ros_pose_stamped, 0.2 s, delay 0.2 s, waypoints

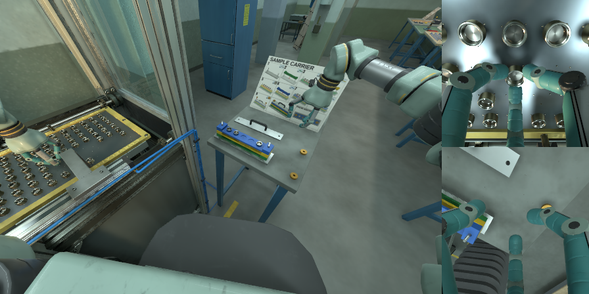R 640 -245 160, 6 12 -99, -48 -87 -14, 48, tips 0 -47 147, 21 12 147, -21 13 146. L 372 733 57, 0 0 -100, 100 2 0, 20, tips 0 18 146, 15 -9 146, -15 -9 146. Base. Head 8 47. Camera 105 14 532, 67 9 -73, 14 -99 0
right_pose: {position: {x: 0.6404, y: -0.2453, z: 0.1604}, orientation: {x: -0.966, y: 0.248, z: -0.015, w: 0.068}}
right_gripper: {position: 0.0481}
right_thumb: {thumb_x: 0.0000, thumb_y: -0.0472, thumb_z: 0.1466}
right_index: {index_x: 0.0210, index_y: 0.0122, index_z: 0.1468}
right_middle: {middle_x: -0.0212, middle_y: 0.0126, middle_z: 0.1462}
left_pose: {position: {x: 0.3720, y: 0.7326, z: 0.0568}, orientation: {x: 0.699, y: 0.715, z: -0.002, w: 0.002}}
left_gripper: {position: 0.0201}
left_thumb: {thumb_x: 0.0000, thumb_y: 0.0184, thumb_z: 0.1463}
left_index: {index_x: 0.0155, index_y: -0.0089, index_z: 0.1464}
left_middle: {middle_x: -0.0155, middle_y: -0.0089, middle_z: 0.1461}
base: {forward: 0.0000, left: 0.0000, turn_left: 0.000}
head: {pan: 0.140, tilt: 0.821}

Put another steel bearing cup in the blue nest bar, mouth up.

right_pose: {position: {x: 0.6402, y: -0.2463, z: 0.1605}, orientation: {x: -0.966, y: 0.248, z: -0.016, w: 0.071}}
right_gripper: {position: 0.0484}
right_thumb: {thumb_x: 0.0000, thumb_y: -0.0474, thumb_z: 0.1469}
right_index: {index_x: 0.0213, index_y: 0.0126, index_z: 0.1460}
right_middle: {middle_x: -0.0211, middle_y: 0.0126, middle_z: 0.1463}
left_pose: {position: {x: 0.3721, y: 0.7323, z: 0.0834}, orientation: {x: 0.699, y: 0.715, z: -0.002, w: 0.002}}
left_gripper: {position: 0.0053}
left_thumb: {thumb_x: 0.0000, thumb_y: 0.0132, thumb_z: 0.1443}
left_index: {index_x: 0.0093, index_y: -0.0054, index_z: 0.1438}
left_middle: {middle_x: -0.0088, middle_y: -0.0050, middle_z: 0.1432}
base: {forward: 0.0007, left: 0.0000, turn_left: -0.001}
head: {pan: 0.138, tilt: 0.821}
